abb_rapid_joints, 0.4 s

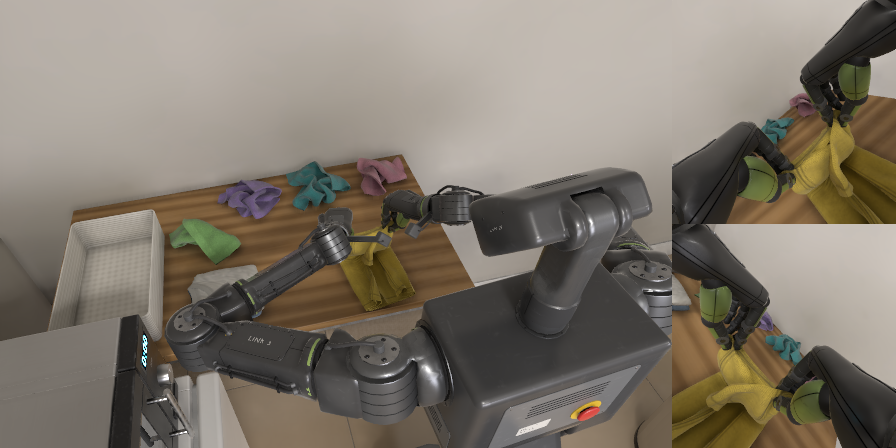R joints 71 29 -79 114 29 -67 66, 507 23 1020, 26 18 -95, 86 39 31, 0, tips 14 39 124, 18 53 126, 4 52 126, -13 47 122, -28 49 109. L joints 73 55 -81 125 32 -57 66, 501 131 1021, 28 -16 -95, -91 28 -31, 0, tips 14 -38 124, 19 -52 126, 4 -51 124, -12 -47 122, -28 -49 109. Torso joints 467. Base. Camera -263 358 1863, 69 -18 -71, -29 -96 -3
T_ROB_R: MoveAbsJ [71.4,28.7,-79.1,114.0,28.8,-67.1,65.5], vmax, fine, tool0;
T_ROB_R: g_MoveTo 0.0;
T_ROB_R: Set_thumb [13.8,39.4,124.4];
T_ROB_R: Set_index [18.4,52.9,126.2];
T_ROB_R: Set_middle [3.6,52.2,126.0];
T_ROB_R: Set_ring [-12.9,47.1,121.5];
T_ROB_R: Set_little [-28.0,49.1,109.4];
T_ROB_L: MoveAbsJ [72.6,55.5,-80.7,125.0,32.5,-57.3,66.1], vmax, fine, tool0;
T_ROB_L: g_MoveTo 0.0;
T_ROB_L: Set_thumb [14.3,-38.1,124.4];
T_ROB_L: Set_index [18.9,-51.9,126.0];
T_ROB_L: Set_middle [4.4,-51.5,124.4];
T_ROB_L: Set_ring [-12.5,-46.6,121.8];
T_ROB_L: Set_little [-27.7,-48.9,109.1];
Set_torso [467.2];
Set_base [0.0,0.0,0.0];

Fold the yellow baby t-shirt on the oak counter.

T_ROB_R: MoveAbsJ [71.4,23.9,-79.3,111.3,27.6,-69.0,66.3], vmax, fine, tool0;
T_ROB_R: Set_thumb [17.3,60.6,116.0];
T_ROB_R: Set_index [19.3,37.7,120.1];
T_ROB_R: Set_middle [4.3,46.0,123.0];
T_ROB_R: Set_little [-27.9,49.8,109.4];
T_ROB_L: MoveAbsJ [72.2,60.1,-80.3,125.1,34.6,-53.4,63.3], vmax, fine, tool0;
T_ROB_L: Set_thumb [17.7,-59.0,116.0];
T_ROB_L: Set_index [19.3,-38.2,121.0];
T_ROB_L: Set_middle [4.6,-47.7,122.5];
T_ROB_L: Set_ring [-12.5,-46.5,121.7];
T_ROB_L: Set_little [-27.8,-48.9,109.1];
Set_base [0.0,-25.5,0.0];
